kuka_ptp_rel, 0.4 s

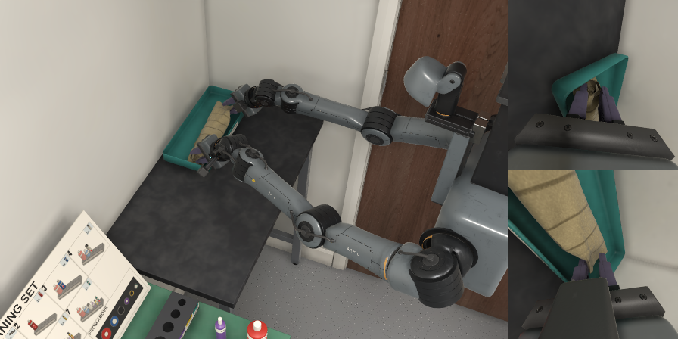R joints 64 5 -19 34 -7 -49 -63, 870 -242 872, 74 -9 -67, 67 -7 74, 23. L joints 65 -11 -26 30 -7 -47 -64, 838 2 872, 73 -13 -67, 66 -12 74, 23. Torso joints 290. Base. Camera 24 1079 2292, 33 -58 -74, -87 -50 0

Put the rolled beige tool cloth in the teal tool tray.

R: PTP_REL {A1 1.79, A2 -0.46, A3 0.07, A4 -2.76, A5 -0.01, A6 0.89, A7 -0.31}
L: PTP_REL {A1 2.35, A2 -0.92, A3 0.56, A4 -4.06, A5 0.02, A6 1.56, A7 -0.29}
L: GRIP(23.4)
